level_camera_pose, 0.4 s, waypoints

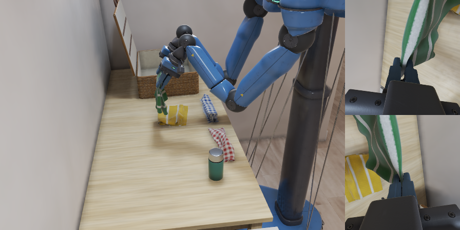R -100 626 1449, -57 82 -6, -82 -57 -4, 6. L -92 626 1302, -57 82 -5, 82 57 7, 11. Base. Camera 926, -3 52 86, 100 6 0
R475657612443582494418443496006 L477656575443582495582557507011 B500500500

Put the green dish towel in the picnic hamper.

R474651625439579494421438497005 L476651588439579494579561507006 B500499500
